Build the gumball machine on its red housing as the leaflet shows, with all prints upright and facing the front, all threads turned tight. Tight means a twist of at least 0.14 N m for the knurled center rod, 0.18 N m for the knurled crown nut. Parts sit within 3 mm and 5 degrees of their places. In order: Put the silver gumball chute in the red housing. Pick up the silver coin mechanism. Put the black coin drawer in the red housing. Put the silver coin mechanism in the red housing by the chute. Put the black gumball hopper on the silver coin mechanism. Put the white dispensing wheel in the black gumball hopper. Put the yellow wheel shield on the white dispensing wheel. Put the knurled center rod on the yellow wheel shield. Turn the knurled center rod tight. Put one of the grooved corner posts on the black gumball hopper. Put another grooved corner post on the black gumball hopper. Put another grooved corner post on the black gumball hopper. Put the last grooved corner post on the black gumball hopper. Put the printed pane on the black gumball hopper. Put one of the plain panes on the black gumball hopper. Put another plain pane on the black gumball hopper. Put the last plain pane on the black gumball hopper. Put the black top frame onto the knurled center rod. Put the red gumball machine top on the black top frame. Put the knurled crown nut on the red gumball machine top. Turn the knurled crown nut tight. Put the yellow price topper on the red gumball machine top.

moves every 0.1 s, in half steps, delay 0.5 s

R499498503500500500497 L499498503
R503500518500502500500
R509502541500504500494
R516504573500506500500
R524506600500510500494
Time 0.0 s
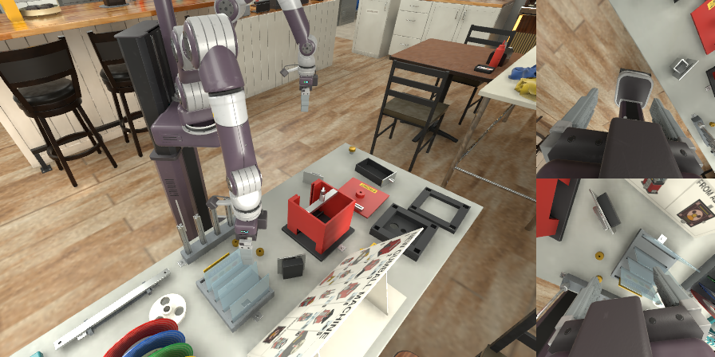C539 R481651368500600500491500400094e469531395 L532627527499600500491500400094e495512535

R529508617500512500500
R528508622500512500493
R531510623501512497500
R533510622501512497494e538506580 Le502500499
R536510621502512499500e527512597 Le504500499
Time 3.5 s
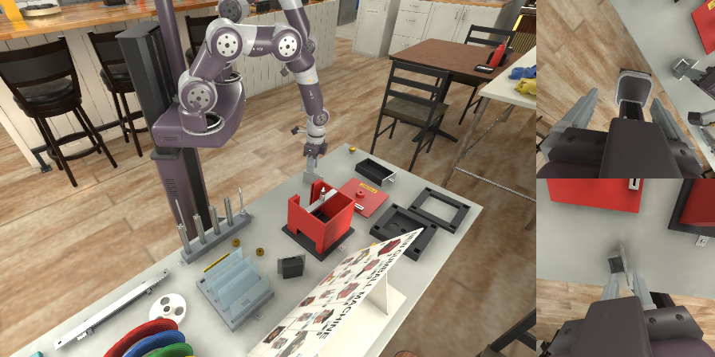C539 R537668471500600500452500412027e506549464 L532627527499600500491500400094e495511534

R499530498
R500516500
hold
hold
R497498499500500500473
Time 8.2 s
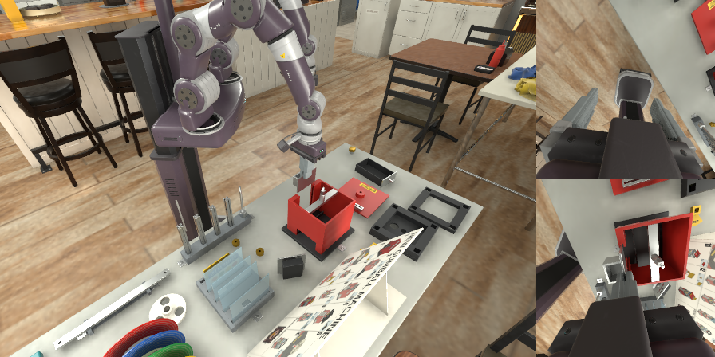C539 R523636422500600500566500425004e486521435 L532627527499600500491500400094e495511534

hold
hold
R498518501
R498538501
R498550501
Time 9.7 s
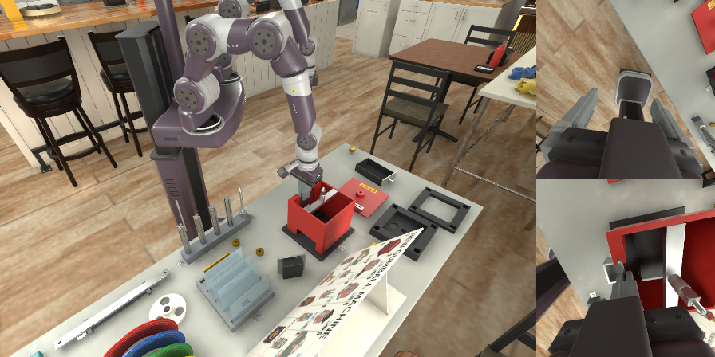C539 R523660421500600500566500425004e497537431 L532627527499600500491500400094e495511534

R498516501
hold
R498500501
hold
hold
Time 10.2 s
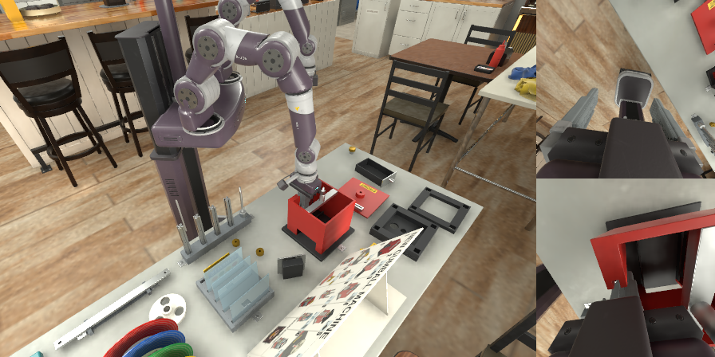C539 R523672421501600500566500425004e502548429 L532627527499600500491500400094e495511534

R498498501499500498520
hold
hold
hold
R499494503
R499472503
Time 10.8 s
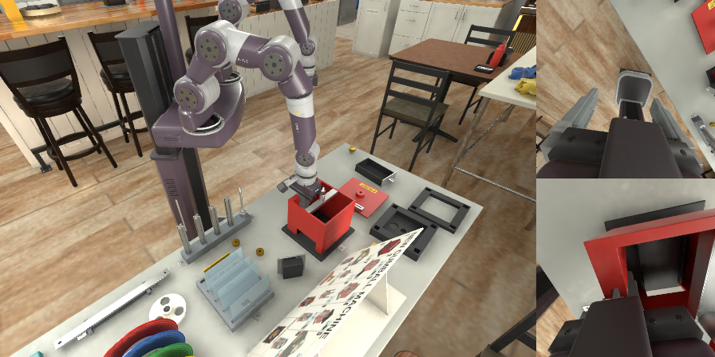C539 R523673421501600500566499425004e503549429 L532627527499600500491500400094e495511534

R498442501
R498416501
R498402501
R498396501
R498394501
R499394496501502502500
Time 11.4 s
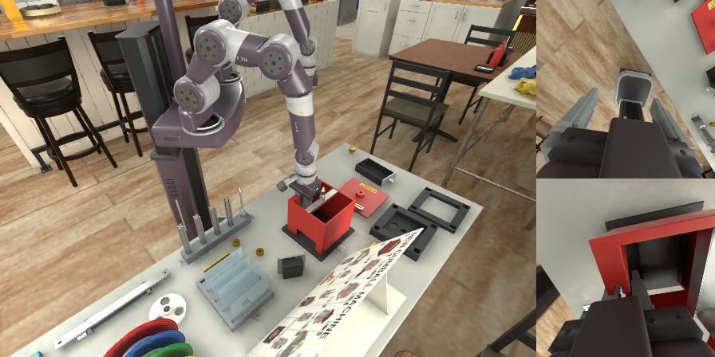C539 R523671421501600500566499425024e502547429 L532627527499600500491500400094e495511534

R495402487501504502506
R488434455501514502500
R480472422501524502505
R476516400501530502500
R473548393501530502506
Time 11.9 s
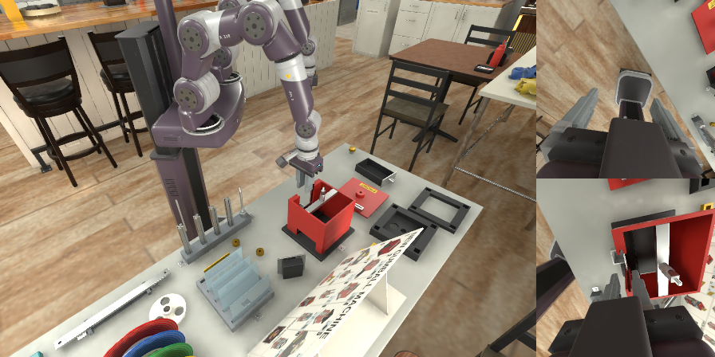C539 R523644421502600499566498425024e488524434 L532627527499600500491500400094e495511534

R470564390499532503500
R470566390498532501506
R470566392498532501500
R471566393498532501503
R474562407496528501500
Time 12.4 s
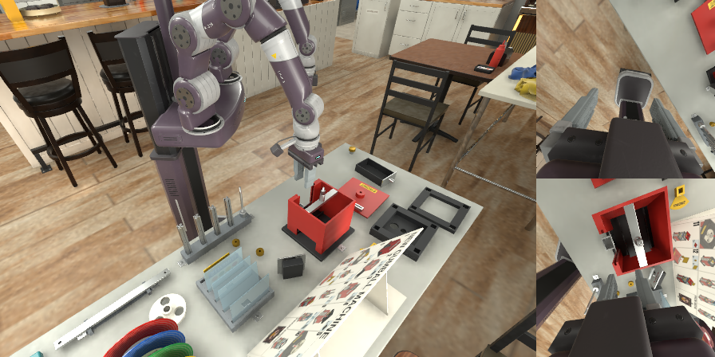C539 R519634408501600500554499416035e483521428 L532627527499600500491500400094e495511534

R480558429496522500500
R487552458496514500500
R493544481
R497526493
hold
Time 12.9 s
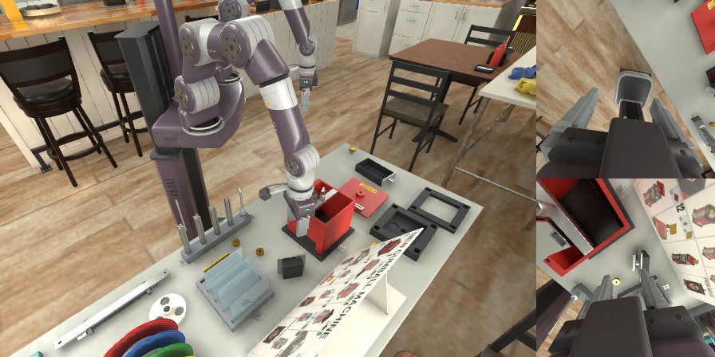C539 R512653377500600501526501404050e485540404 L532627527499600500491500400094e495511534

hold
hold
R499498503
hold
hold
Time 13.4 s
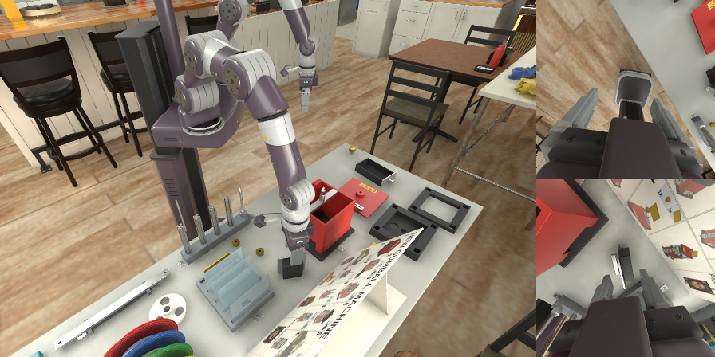C539 R510664369500600500518500402050e486548398 L532627527499600500491500400094e495511534

R498498501
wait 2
R499514503
R499532503
R499538503502500499500
R498532501
R498528501
R498526501
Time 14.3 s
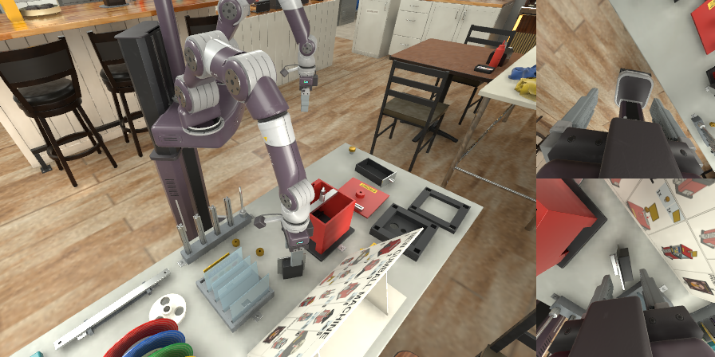C539 R510664368500600499518499402050e486549398 L532627527499600500491500400094e495511534

R497516503
R499504503
hold
R498498501500500500460
R498498501500500500460
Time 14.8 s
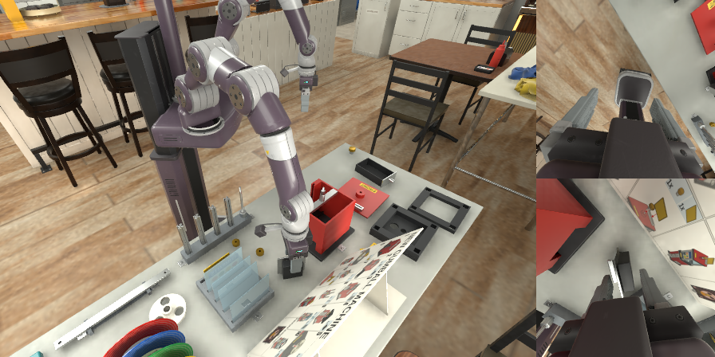C539 R510673368500600501518501402050e487555396 L532627527499600500491500400094e495511534

R499498503500500500465
hold
hold
hold
hold
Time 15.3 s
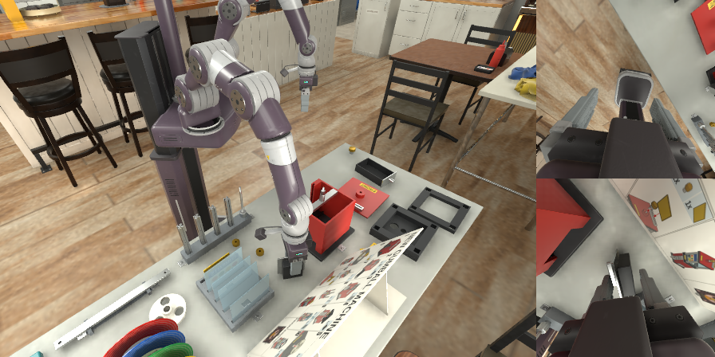C539 R510675368500600501518501402025e488558396 L532627527499600500491500400094e495511534

hold
R501496502
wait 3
R496472506
R494444513
R490416529
R483400547
